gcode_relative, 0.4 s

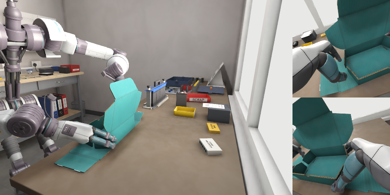R 685 7 33, -15 75 -64, 98 17 -3, 119, tips 21 -18 148, 31 136 147, 7 138 149. L 629 252 62, 6 -30 -95, -98 -22 1, 31, tips 21 -23 153, 22 -94 155, 8 -54 93. Base. Camera 1187 -389 364, -53 81 -26, 83 55 0

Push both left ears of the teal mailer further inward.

T2 G91 G1 X6.5 Y-30.4 Z-12.5 A0.0 B0.1 C3.9 S30.9
